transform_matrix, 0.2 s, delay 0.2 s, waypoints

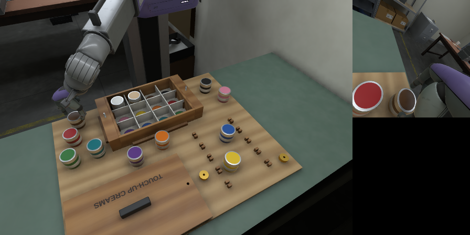R 485 -502 869, 0 0 -100, -71 -70 0, 31, tips 15 13 122, 15 83 123, 7 36 87, -9 32 78, -18 32 71. Base. Camera 1060 -397 1384, -59 30 -75, 45 89 0
matrix: 0.702 -0.712 0.001 0.485 -0.712 -0.702 -0.002 -0.502 0.002 0.001 -1.000 0.869; gripper: 0.031; thumb: 0.015 0.013 0.122; index: 0.015 0.083 0.123; middle: 0.007 0.036 0.087; ring: -0.009 0.032 0.078; little: -0.018 0.032 0.071
base: 0.000 0.000 0.000

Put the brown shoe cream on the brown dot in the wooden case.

matrix: 0.702 -0.712 0.002 0.484 -0.712 -0.702 -0.006 -0.502 0.005 0.003 -1.000 0.861; gripper: 0.023; thumb: 0.015 0.018 0.122; index: 0.015 0.074 0.123; middle: 0.007 0.037 0.087; ring: -0.009 0.031 0.077; little: -0.018 0.032 0.069
